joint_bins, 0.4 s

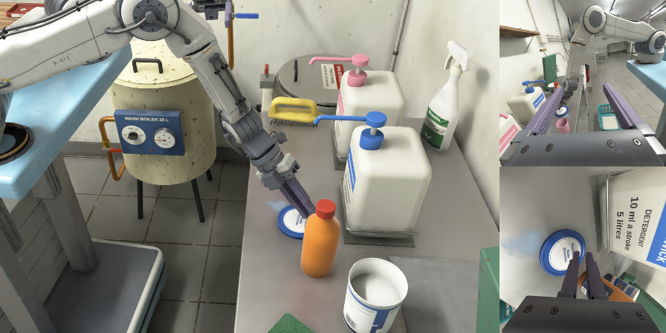R joints -22 61 95 68 -24 54, 851 -53 39, 61 -17 -77, 74 -20 64, 12. L joints 47 37 118 54 101 16, 580 225 328, 17 -98 -7, -98 -17 -7, 80. Torso joints 748. Camera 834 -744 744, -12 75 -65, 99 16 0

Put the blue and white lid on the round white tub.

128 129 127 127 127 129 84 128 128 128 128 128 128 255 128
